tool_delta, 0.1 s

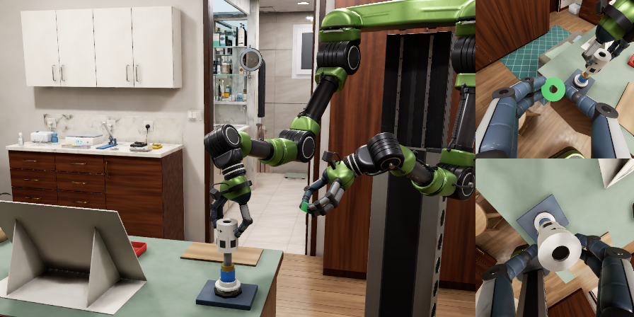R -21 398 1116, -15 98 14, -75 -21 63, 50, tips 0 -31 144, 12 37 146, -12 35 146. L 183 318 1054, -71 62 -35, -44 0 90, 24, tips 0 20 144, 12 -20 146, -12 -21 146. Base. Camera 1399, 0 18 98, 100 -1 0

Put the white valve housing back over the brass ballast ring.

R502492534500501500485t500528490i500472493m500474493 L501500502500500500485t500474488i500523491m500524490 B500500500
